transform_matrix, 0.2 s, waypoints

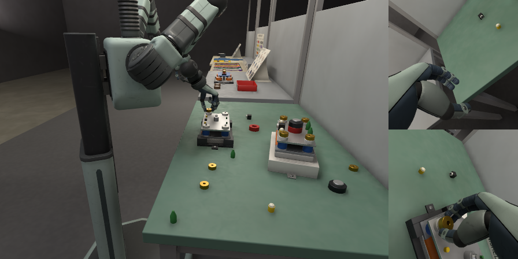R 360 9 943, 0 0 -100, 100 -2 0, 19, tips 12 23 104, 20 55 105, 5 54 105, -8 36 47. L 373 390 1015, 0 -1 -100, -94 34 -1, 37, tips 12 -15 105, 20 -64 105, 5 -64 105, -8 -34 55. Base. Camera -75 -910 1248, 35 86 -37, 93 -37 1
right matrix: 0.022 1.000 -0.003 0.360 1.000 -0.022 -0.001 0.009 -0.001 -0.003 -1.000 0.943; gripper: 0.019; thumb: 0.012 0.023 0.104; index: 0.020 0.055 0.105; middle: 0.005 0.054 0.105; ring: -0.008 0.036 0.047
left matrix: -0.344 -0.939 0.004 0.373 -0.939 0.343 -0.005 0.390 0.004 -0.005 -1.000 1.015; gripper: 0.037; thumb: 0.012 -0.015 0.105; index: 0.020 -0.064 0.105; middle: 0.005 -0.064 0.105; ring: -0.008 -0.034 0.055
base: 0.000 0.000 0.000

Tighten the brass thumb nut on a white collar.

right matrix: 0.398 0.917 -0.003 0.359 0.917 -0.398 -0.013 0.010 -0.013 0.003 -1.000 0.944; gripper: 0.020; thumb: 0.012 0.022 0.104; index: 0.020 0.056 0.105; middle: 0.005 0.055 0.105; ring: -0.008 0.035 0.048
left matrix: -0.344 -0.939 0.004 0.373 -0.939 0.344 -0.005 0.390 0.003 -0.005 -1.000 1.015; thumb: 0.012 -0.014 0.105; ring: -0.008 -0.034 0.054
